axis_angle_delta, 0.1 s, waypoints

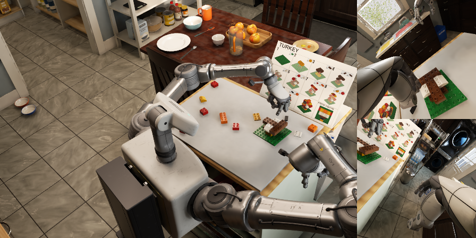R 503 -259 156, 0 0 -100, 100 0 0, 74, tips 11 6 134, 25 96 135, 7 96 135, -11 43 71. L 712 98 121, 0 0 -100, -7 100 0, 0, tips 23 -48 86, 19 -52 135, 7 -47 80, -11 -43 71. Base. Camera -313 -732 1291, 38 64 -67, 80 -59 -11

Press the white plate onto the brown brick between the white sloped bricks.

right position: 0.0 0.0 0.0; rotation: 0.28 -0.02 0.96 0.1; gripper: 7.6; thumb: 0.0 0.0 0.0; index: 0.0 0.0 0.0; middle: 0.0 -0.1 0.0; ring: 0.0 0.1 -0.1
left position: 1.1 -2.6 0.9; rotation: 0.73 0.61 0.33 0.8; thumb: 0.0 0.0 0.1; index: 0.0 0.0 0.0; middle: 0.0 0.0 0.0; ring: 0.0 0.0 0.0
base: 0.0 -0.1 0.0
